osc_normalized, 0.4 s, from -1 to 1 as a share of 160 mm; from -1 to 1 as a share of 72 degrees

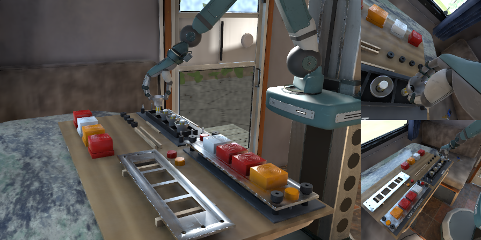R 519 -212 410, 0 0 -100, 89 -45 0, 39, tips 16 19 124, 24 74 126, 7 74 125. Base. Camera 941 862 681, -41 -86 -30, -90 43 0

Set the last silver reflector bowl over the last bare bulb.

[-0.002, -0.002, -0.116, 0.000, 0.000, 0.000, 0.49, 0.000, 0.000, 0.000, 0.000, 0.000, 0.000, 0.000, 0.000, 0.000, 0.000, 0.000, 0.000]
